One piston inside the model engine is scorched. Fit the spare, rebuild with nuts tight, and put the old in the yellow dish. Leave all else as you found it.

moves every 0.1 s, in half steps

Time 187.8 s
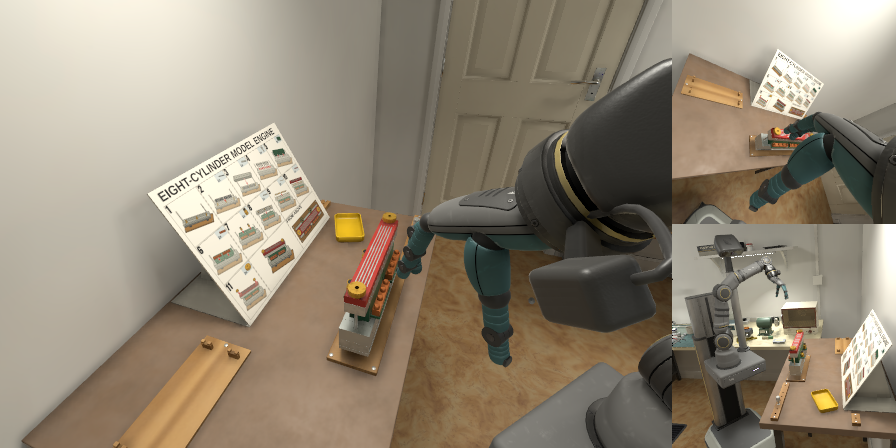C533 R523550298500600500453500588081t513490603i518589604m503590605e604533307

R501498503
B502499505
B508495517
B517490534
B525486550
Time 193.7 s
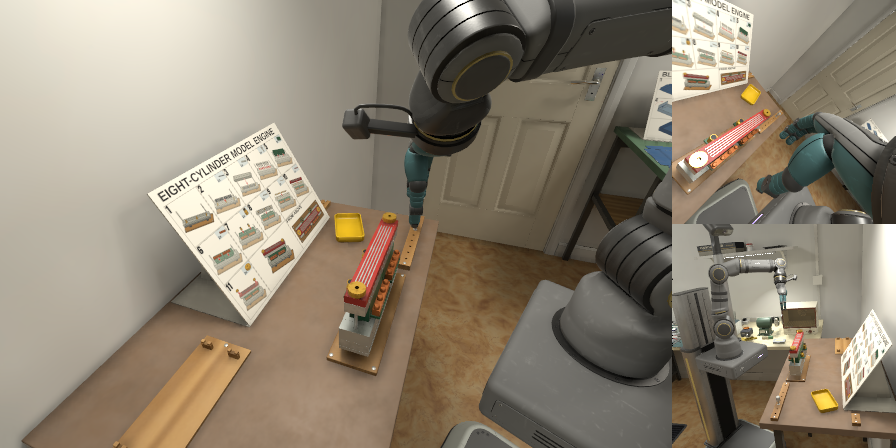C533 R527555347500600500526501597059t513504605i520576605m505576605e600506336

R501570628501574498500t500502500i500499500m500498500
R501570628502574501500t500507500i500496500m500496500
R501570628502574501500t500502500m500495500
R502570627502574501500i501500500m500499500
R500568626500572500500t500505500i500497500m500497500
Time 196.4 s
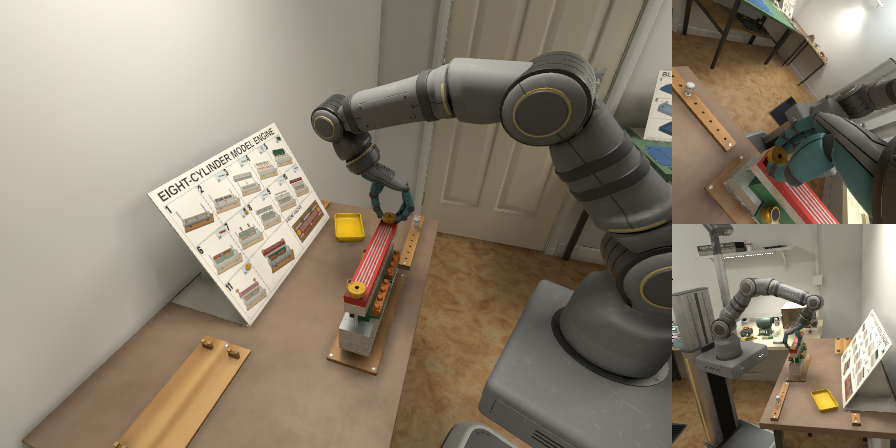C533 R527589395500600501598500478021t513524603i520557605m505558605e564525355

R502498501499402502500t500508498i499495499
R502498501500362500500
R502498501500342500500i500496499m500495499
R501498503501334498500t501510498
R501498503501332498500t501513497m500495499
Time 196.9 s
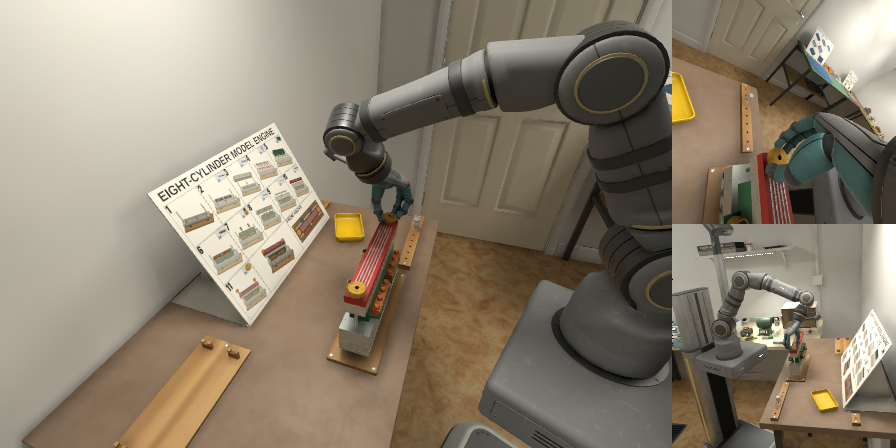C533 R527589395499600500584501555022t513522604i520556604m505557604e574515347

R501498503501330498500t501515496i499496499
R501500503500330500500t501517495i499496499m500495498
R501500503500330500500
R503500502502334501500
R502500504502352501500
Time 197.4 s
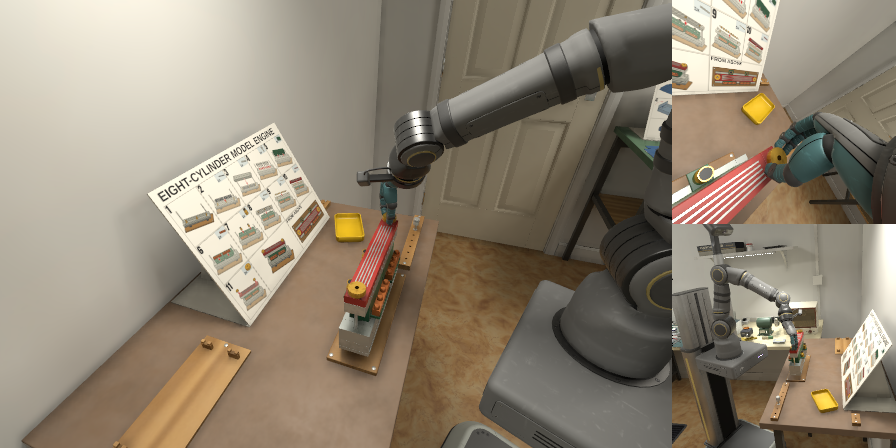C533 R527589395501600499486501599021t514522604i519555604m505556604e597507341

R502500504502374501500
R501498505501392503500t499516496i500495499e549500508
R500498507501402503500
R500498507501406503500e532504540
R499498509501406503500
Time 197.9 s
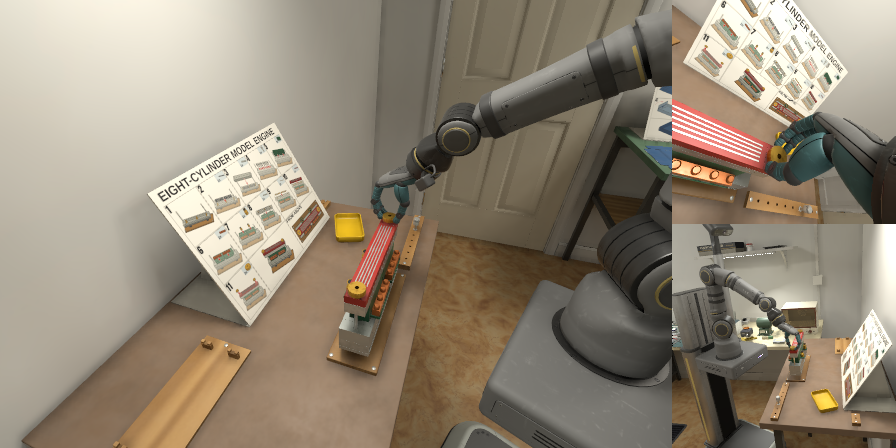C533 R528589394501600500421501561021t515523604i520556605m505557604e608506342

R498500508501406503500
R498498508498402503500e513514573
R496496507498396503500t497514495m500494498e519524597
R497498505498390503500e526540622
R497500505499374502500
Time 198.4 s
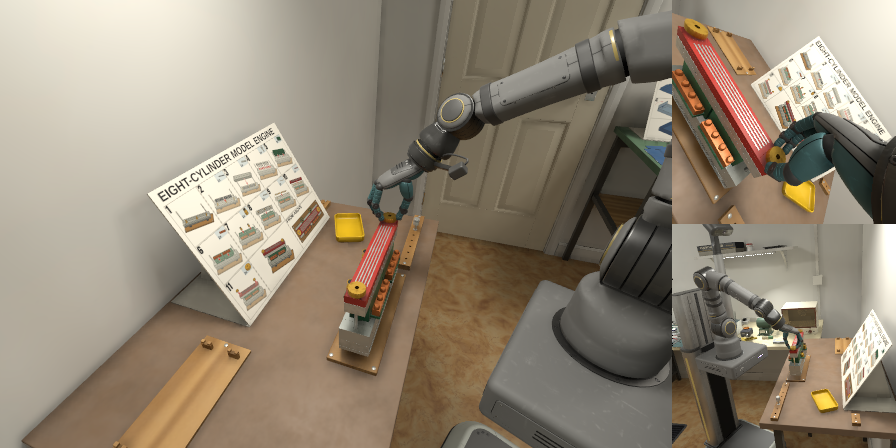C533 R528588394500600501400500500021t514522604i520556605m506556604e613510357

R497500505498358499500
R499502506498344499500
R498502508498336499500e434606640
R499502506498332499500t498516495m500495499e403602610
R499502506499332497500
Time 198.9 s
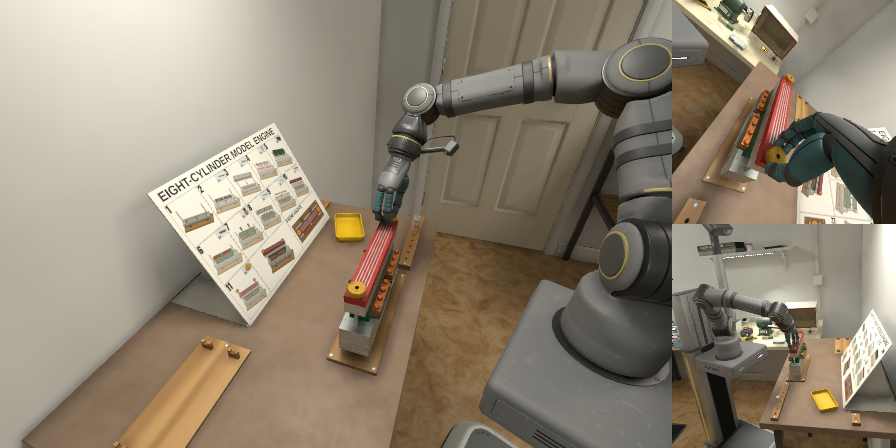C533 R528588395499600501438500422021t514522604i520556605m506556604e608527385

R497502505499332497500
R498502503499338497500t498512497i499495499m500495499e370564519
R498500503499376497500t499504499i500498499m500498499
R498498503499424497500t500499500i500499500m500500499
Rt500498500i500501500m500501500
